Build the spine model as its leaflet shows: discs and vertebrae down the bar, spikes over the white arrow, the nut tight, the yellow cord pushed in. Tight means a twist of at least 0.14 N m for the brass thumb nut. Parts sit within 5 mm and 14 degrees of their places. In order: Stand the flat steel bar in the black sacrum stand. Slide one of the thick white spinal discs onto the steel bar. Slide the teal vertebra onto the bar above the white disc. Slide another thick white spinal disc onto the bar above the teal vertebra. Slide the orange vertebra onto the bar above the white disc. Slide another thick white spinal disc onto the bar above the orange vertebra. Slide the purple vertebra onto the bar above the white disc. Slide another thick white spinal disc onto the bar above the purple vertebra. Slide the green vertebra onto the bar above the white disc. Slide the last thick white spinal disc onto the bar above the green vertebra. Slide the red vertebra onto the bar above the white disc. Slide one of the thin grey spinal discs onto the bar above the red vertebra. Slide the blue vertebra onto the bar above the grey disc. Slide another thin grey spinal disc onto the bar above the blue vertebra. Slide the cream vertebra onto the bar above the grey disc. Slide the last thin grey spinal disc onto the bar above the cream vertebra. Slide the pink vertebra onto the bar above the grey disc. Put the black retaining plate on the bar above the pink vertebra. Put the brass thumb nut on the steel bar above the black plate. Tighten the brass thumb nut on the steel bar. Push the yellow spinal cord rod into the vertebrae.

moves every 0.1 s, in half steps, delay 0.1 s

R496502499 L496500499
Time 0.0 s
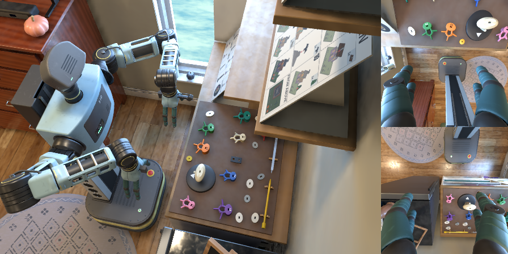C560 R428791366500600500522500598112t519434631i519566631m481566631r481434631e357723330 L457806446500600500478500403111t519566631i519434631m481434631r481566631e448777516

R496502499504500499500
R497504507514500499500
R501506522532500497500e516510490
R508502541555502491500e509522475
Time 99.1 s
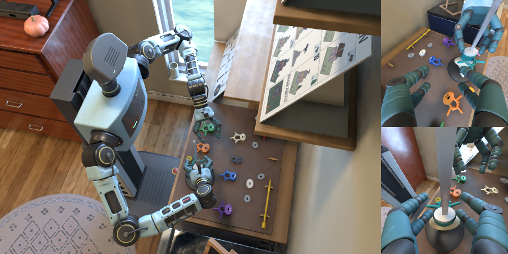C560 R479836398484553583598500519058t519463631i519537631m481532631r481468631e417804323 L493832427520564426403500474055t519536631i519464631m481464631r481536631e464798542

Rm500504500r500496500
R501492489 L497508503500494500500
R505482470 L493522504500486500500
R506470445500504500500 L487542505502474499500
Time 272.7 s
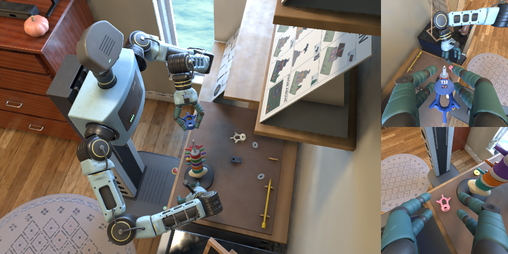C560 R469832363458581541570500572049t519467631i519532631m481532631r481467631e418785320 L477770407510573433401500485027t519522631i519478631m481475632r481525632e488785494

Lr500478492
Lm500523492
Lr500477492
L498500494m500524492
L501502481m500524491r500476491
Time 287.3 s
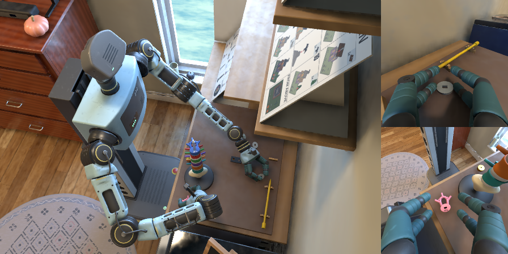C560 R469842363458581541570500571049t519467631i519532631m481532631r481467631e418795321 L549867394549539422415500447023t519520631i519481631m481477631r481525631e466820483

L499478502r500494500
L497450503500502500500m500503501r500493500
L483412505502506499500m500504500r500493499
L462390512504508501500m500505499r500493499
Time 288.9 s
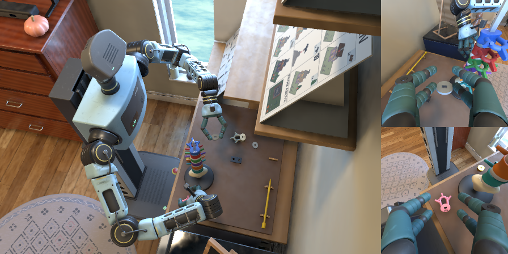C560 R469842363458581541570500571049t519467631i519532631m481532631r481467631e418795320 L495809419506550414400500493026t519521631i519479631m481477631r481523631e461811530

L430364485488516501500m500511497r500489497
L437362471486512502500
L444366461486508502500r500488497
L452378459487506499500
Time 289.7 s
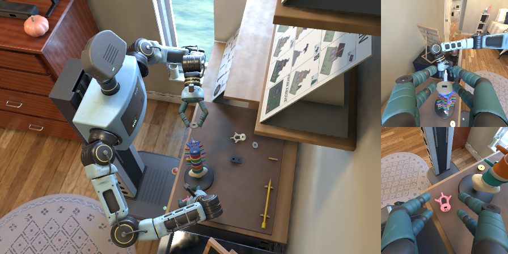C560 R469842363458581541570500572049t519467631i519532631m481532631r481467631e418795320 L479771409498540408400500502026t519521631i519479631m481477631r481523631e479803514

L496496501r500486496
hold
Lm500514496
L498500499r500485496
L497500488500494500500
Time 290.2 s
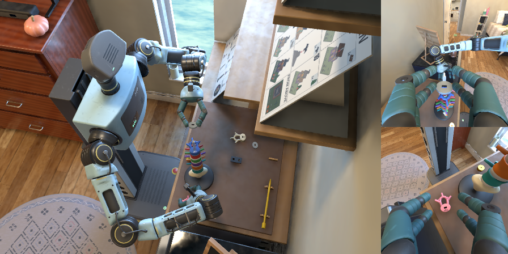C560 R469842363458581541570500572049t519467631i519532631m481532631r481468631e418795320 L479770409498539408400500502026t519521631i519479631m481477632r481523631e479803514

L497502474500486500500m500515495
L495506456500478500500r500485495
L494510444500472500500
L492508446500474500500m500516495r500484495
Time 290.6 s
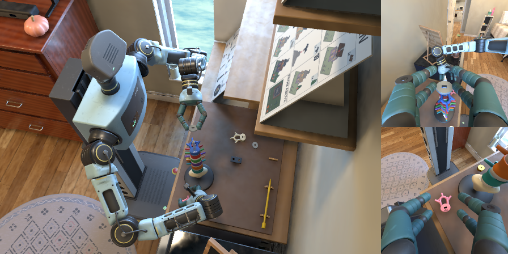C560 R469842363458581541570500572049t519467631i519532631m481532631r481468631e418795320 L479771404506539408400499493026t519521631i519479631m481477631r481523632e482802507

L494504460498480499500
L497500480
L498500494r500483495
L498500501500498500500m500517494r500483494
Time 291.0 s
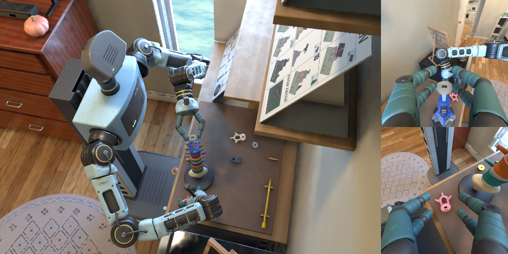C560 R469842363458581541570500572049t519467631i519532631m481532631r481467631e418795320 L478772397516539409402500483026t519521631i519479631m481477631r481523632e483802502

hold
hold
Lr500482494
hold
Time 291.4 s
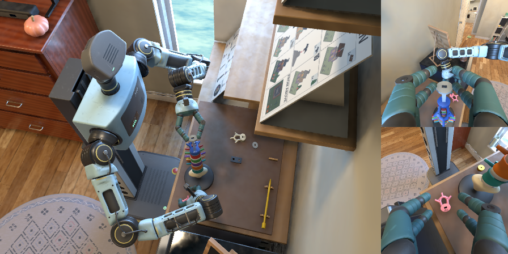C560 R469842363458581541570500571049t519467631i519532631m481532631r481467631e418795320 L478772397516539409402500482026t519521631i519479631m481477631r481523632e483802501

L499500502m500518494
L497502503
L497506503r500481493
hold
L499504502m500519493
L499504502
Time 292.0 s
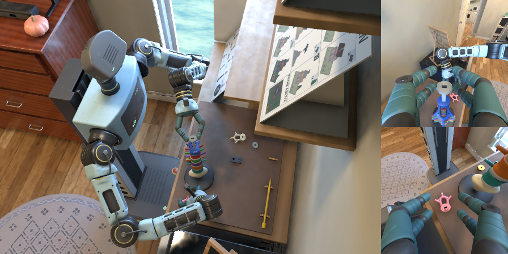C560 R469842363458581541570500571049t519467631i519532631m481532631r481467631e418795320 L478773397516539409402500482026t519521631i519479631m481477631r481523631e483803502

L499506502r500480493
hold
L497504503m500520493
L499500502r500480492
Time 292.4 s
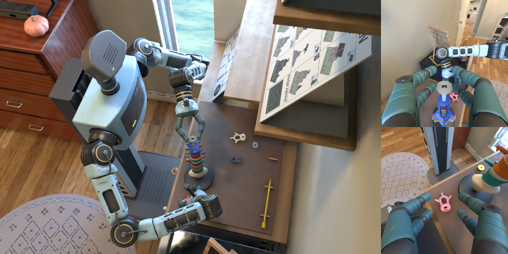C560 R469842363458581541570500571049t519467631i519532631m481532631r481467631e418795320 L478774397516539409402500482026t519521631i519479631m481477631r481523631e482803502

hold
Lr500479492
Lm500521493
Lm500521492
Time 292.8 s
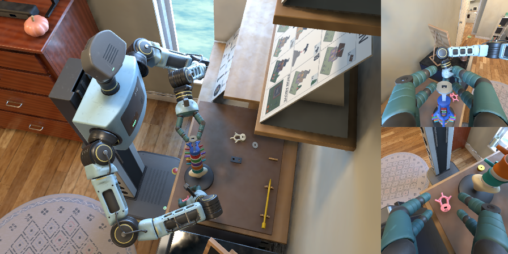C560 R469842363458581541570500571049t519467631i519532631m481532631r481468631e418795320 L478774397516539409402500482026t519521631i519479631m481477631r481522631e482803502

hold
hold
L498496501m500522492r500478492
L498490501
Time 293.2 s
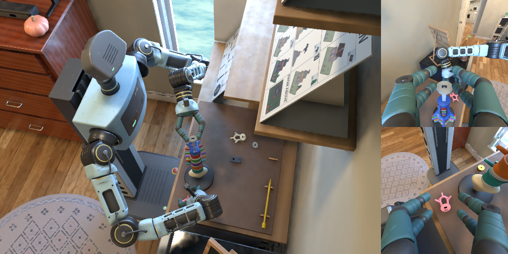C560 R469842363458581541570500572049t519467631i519532631m481532631r481467631e418795320 L478774397516539409402500482026t519521631i519479631m481477631r481523631e482803502

L499488502
hold
L497496505r500477492
Lm500523492
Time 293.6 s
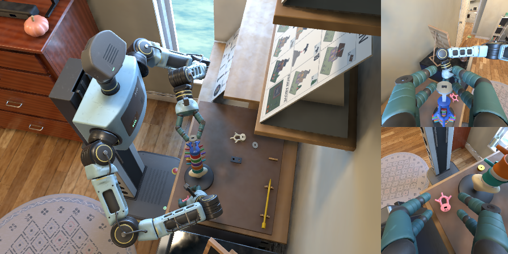C560 R469842363458581541570500572049t519467631i519532631m481532631r481467631e418795320 L478772397516539409402500482026t519521631i519479631m481477631r481522631e483802501

Lm500523491
Lr500477491
Lr500476491
hold
Lm500524491
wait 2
L497500503r500475491
L497502505
L499504504m500525490r500475490
L499506502
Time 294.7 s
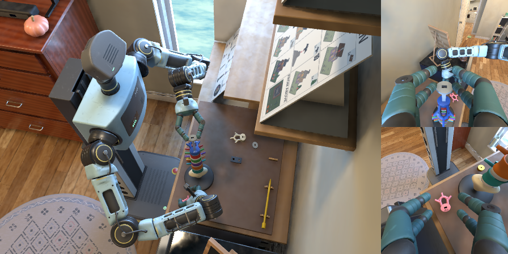C560 R469842363458581541570500572049t519467631i519532631m481532631r481467631e418795320 L478773397516539409402500482026t519521631i519479631m481477631r481522631e483803502

L499506502
Lr500474490
L499504502
L499504502m500526490
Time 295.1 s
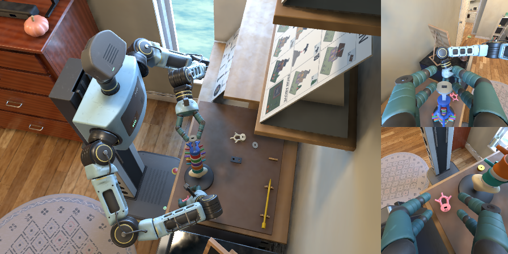C560 R469842363458581541570500571049t519467631i519532631m481532631r481467631e418795320 L478774397516539409402500482026t519521631i519479631m481478631r481522631e482803502

L499506502
L499498502
Lr500473489
hold
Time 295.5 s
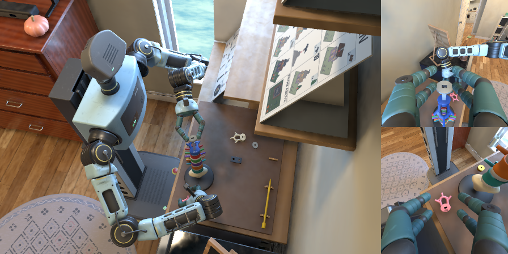C560 R469842363458581541570500571049t519467631i519532631m481532631r481467631e418795320 L478774397516539409402500482026t519521631i519479631m481478631r481522631e482803502

L498500501m500527489
hold
hold
hold
L499494502r500472489
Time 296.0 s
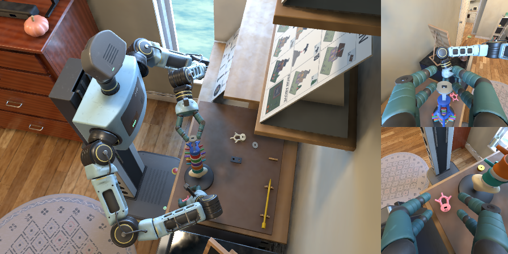C560 R469842363458581541570500572049t519467631i519532631m481532631r481467631e418795320 L478774397516539409402500482026t519521631i519479631m481478631r481522631e482803502

L499488502
Lm500528489r500472488
hold
L498498499
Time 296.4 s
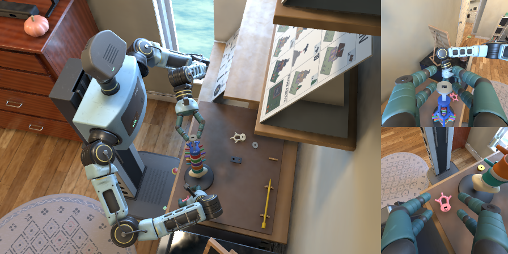C560 R469842363458581541570500572049t519467631i519532631m481532631r481467631e418795320 L478773397516539409402500482026t519521631i519479631m481478631r481522631e483803502

L499498496m500528488
Lr500471488
Lm500529488
L498500501
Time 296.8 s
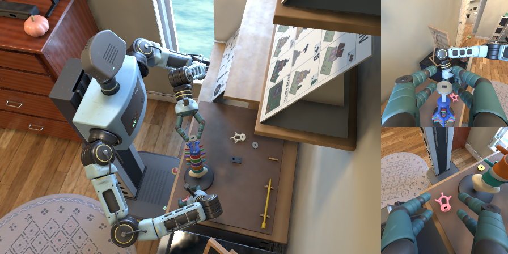C560 R469842363458581541570500572049t519467631i519532631m481532631r481467631e418795320 L479772396516539409402500482026t519521631i519479631m481478631r481522631e483802501

hold
Lr500471487
hold
L499500502m500530487
L499502504
L499504504r500470487
L499504502
L497504503
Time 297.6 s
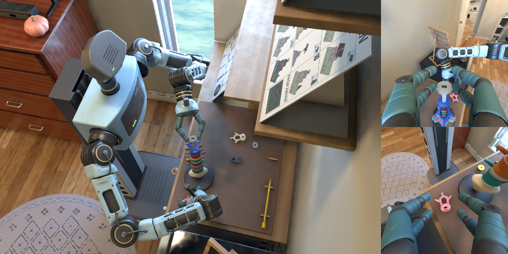C560 R469842363458581541570500571049t519467631i519532631m481532631r481467631e418795320 L479773396516539409402500482026t519521631i519479631m481478631r481522631e483803501

L497504503
L497504503m500531487
L499504502r500470486
L499504502m500531486r500469486
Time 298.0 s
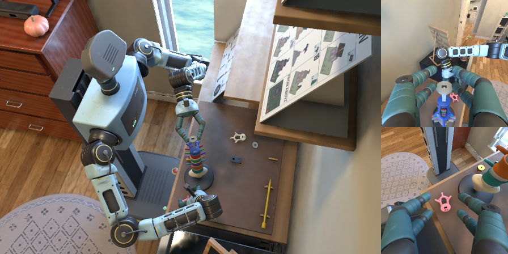C560 R469842363458581541570500571049t519467631i519532631m481532631r481467631e418795320 L478774396516539409402500482026t519521631i519479631m481478631r481522631e482804502

L499504502
L498504501
L498506501
L497508503
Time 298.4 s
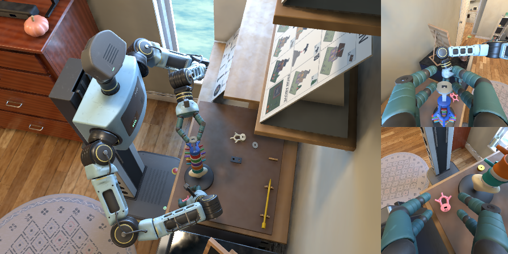C560 R469842363458581541570500571049t519467631i519532631m481532631r481467631e418795320 L479775396516539409402500482026t519521631i519479631m481478631r481522631e482804502

L497510503m500532486
L499512502r500468485
L499512502
L499512502m500532485
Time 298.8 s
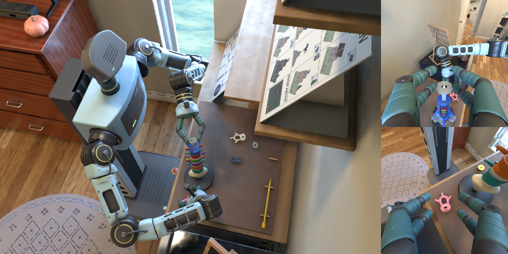C560 R469842363458581541570500571049t519467631i519532631m481532631r481467631e418795320 L479777396516539409402500482026t519521631i519479631m481478631r481522631e481805503

L499512502
L499512502
L499510502
L499508502
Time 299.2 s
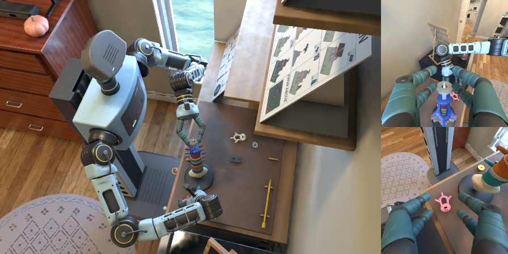C560 R469842363458581541570500571049t519467631i519532631m481532631r481467631e418795320 L479779396516539409402499482026t519521631i519479631m481478631r481522631e480807504

Lm500533485
Lr500467484
L497500503
Lm500533484
hold
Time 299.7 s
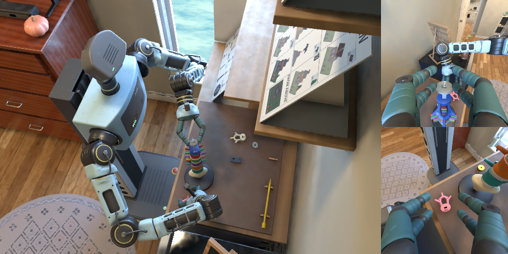C560 R469842363458581541570500571049t519467631i519532631m481532631r481467631e418795320 L478780396516539409402500482026t519521631i519479631m481478631r481522631e479807505

hold
L499520502
L499540502
L499558502m500534484
L499562504r500466483
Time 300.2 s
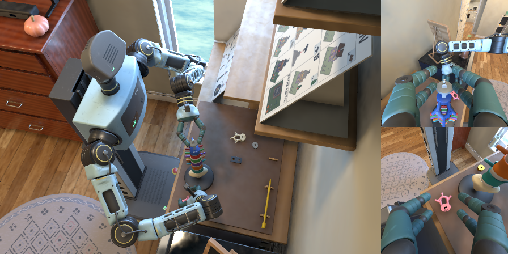C560 R469842363458581541570500571049t519467631i519532631m481532631r481467631e418795320 L479785396516539409402500482026t519521631i519479631m481478631r481522631e476810508

L497550503
L497532503m500534483
L499514502
hold
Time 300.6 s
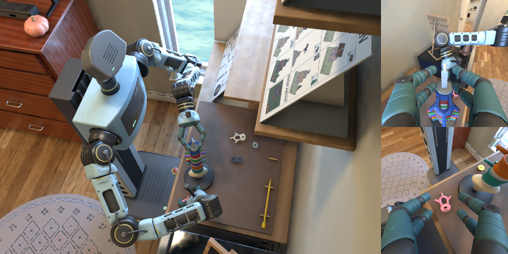C560 R469842363458581541570500571049t519467631i519532631m481532631r481467631e418795320 L478793397516539409402500482026t519521631i519479631m481478631r481522631e472813511

hold
hold
Lt500506500i500494500m500530485r500470485
Lt500512500i500488500m500523488r500477488
Li500489500m500521489r500479489
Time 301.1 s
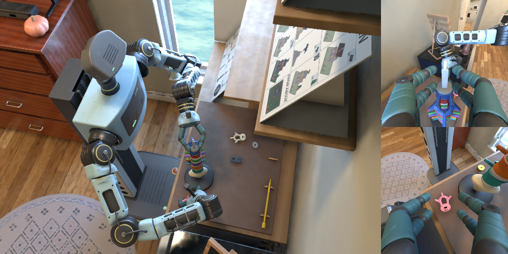C560 R469842363458581541570500572049t519467631i519532631m481532631r481467631e418795320 L479793397516539409402500482031t519524631i519477631m481478631r481522631e472813511

Lm500519490r500480490
Lm500518492r500482491
Lm500516493r500483492
Lm500514494r500485494
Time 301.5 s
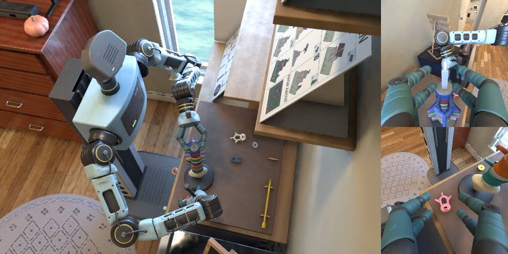C560 R469842363458581541570500572049t519467631i519532631m481532631r481467631e418795320 L479793397516539409402500482048t519533631i519468631m481477629r481523629e472813511

Lm500513495r500487495
Lm500511496r500489496
Lm500510497r500491497
L497498505500502500500m500508498r500492498
L496492516500510500500m500506499r500494499
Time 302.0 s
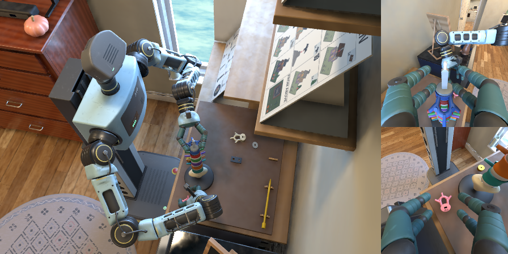C560 R469842363458581541570500571049t519467631i519532631m481532631r481467631e418795320 L479793397516539409402500482049t519533631i519467631m481477629r481523629e472813511

L495486530500522500500m500504499r500495499
L492474550500540500500m500503500r500497500
L490466567500550500500m500501500r500499500
L492464581506546500500m500493502r500508502
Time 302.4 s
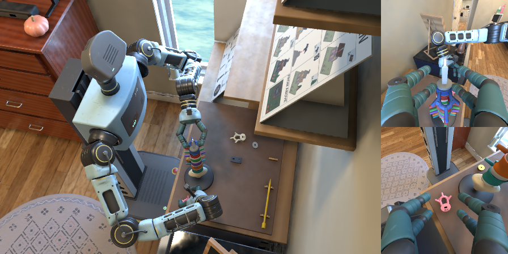C560 R469842363458581542570500571049t519467631i519532631m481532631r481467631e418795320 L477791402502540408400500498049t519533631i519467631m481479629r481521629e474806520

L497470585513532503500m500489502r500511502
L512496586528506503500m500490502r500510502
L526526578538482504500
L548558556536460505500
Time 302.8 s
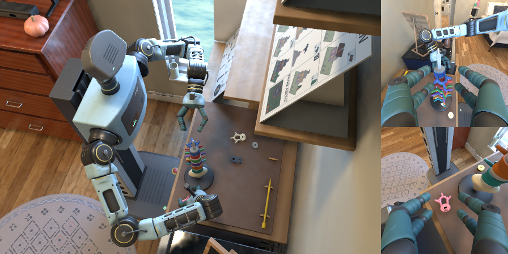C560 R469842363458581541570500571049t519467631i519532631m481532631r481467631e418795320 L478788417489549413401498512049t519533631i519467631m481470631r481530631e473797532

L564580531531450506500m500498500
L577598509522444507500r500501500
L584606497518442506500
L586610490514442505500
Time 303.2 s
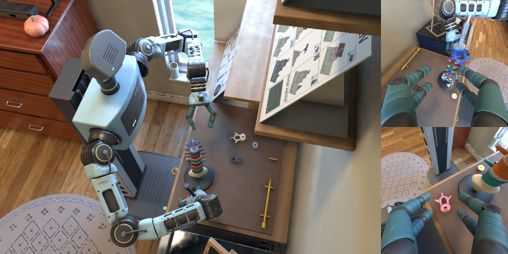C560 R469842363458581541570500571049t519467631i519532631m481532631r481467631e418795320 L490803422510563423402493481049t519533631i519467631m481467631r481532631e471798533

L588612488512442505500
L587614494512440505500
L585612503514438505500e496546453
L582606514513436503500e493542456
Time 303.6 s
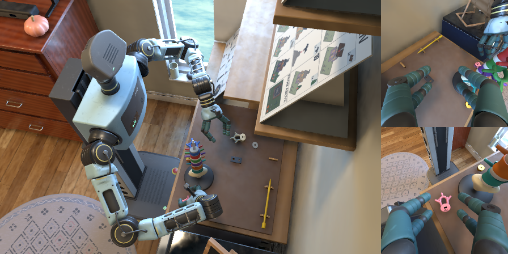C560 R469842363458581541570500572049t519467631i519532631m481532631r481467631e418795320 L507823420532570436415492448049t519533631i519467631m481467631r481533631e470806526

L577598525510434499500
L570588540508432498500
L563578550505430497500
L555568562505430495500
